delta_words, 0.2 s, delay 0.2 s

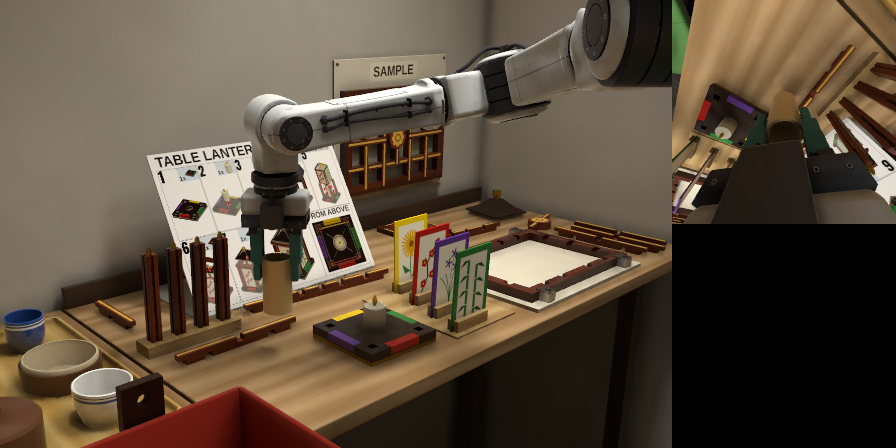R -88 377 1058, 0 100 1, -100 0 8, 45. Base. Camera 511, 0 28 96, 100 0 0

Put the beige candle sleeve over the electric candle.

R right 84 up 52 away 23 tipaway 0 close 3 B500500500
